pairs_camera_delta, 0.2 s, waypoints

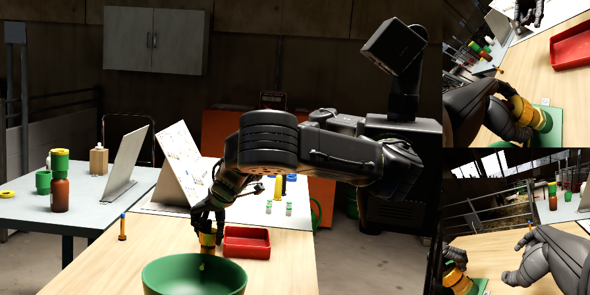R 2 133 1348, -31 69 -65, -94 -12 32, 27, tips 12 12 104, 12 66 105, 5 36 62, -8 33 56, -18 33 50. L -27 211 1178, -5 98 17, 60 16 -78, 52, tips 13 -7 104, 20 -71 105, 6 -72 105, -8 -34 55, -18 -33 50. Base. Camera 1339, 6 -98 -18

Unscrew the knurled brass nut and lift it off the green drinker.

R: position x=+0 y=+0 z=+0 grip=+1 thumb thumb_x=+0 thumb_y=+0 thumb_z=+0 index index_x=+0 index_y=+0 index_z=+0 middle middle_x=+1 middle_y=+0 middle_z=+0 ring ring_x=+0 ring_y=+0 ring_z=+0 little little_x=+0 little_y=-1 little_z=+0 | L: position x=-3 y=+0 z=+0 rotation rx=-0.5 ry=+24.0 rz=+4.2 grip=-1 thumb thumb_x=+0 thumb_y=+0 thumb_z=+0 index index_x=+0 index_y=-1 index_z=+0 middle middle_x=+0 middle_y=-1 middle_z=+0 ring ring_x=+0 ring_y=+0 ring_z=+0 little little_x=+1 little_y=+0 little_z=+0 | base forward=+0 left=+0 turn_left=+0.0
